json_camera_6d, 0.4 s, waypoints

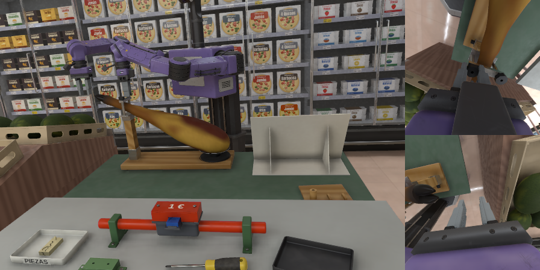R -583 -212 1596, 9 95 28, -98 3 20, 33. L -363 -200 1559, 10 95 28, -1 28 -96, 26. Base. Camera 1383, -9 -95 -29
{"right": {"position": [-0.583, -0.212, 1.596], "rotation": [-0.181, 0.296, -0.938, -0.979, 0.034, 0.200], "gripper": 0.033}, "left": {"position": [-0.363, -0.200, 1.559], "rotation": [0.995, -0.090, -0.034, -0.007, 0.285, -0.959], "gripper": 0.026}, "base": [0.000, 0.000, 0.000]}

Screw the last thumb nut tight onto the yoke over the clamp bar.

{"right": {"position": [-0.582, -0.212, 1.596], "rotation": [-0.183, 0.299, -0.937, -0.979, 0.031, 0.201], "gripper": 0.033}, "left": {"position": [-0.363, -0.199, 1.560], "rotation": [0.548, 0.197, -0.813, -0.832, 0.229, -0.505], "gripper": 0.001}, "base": [0.000, 0.000, -0.001]}
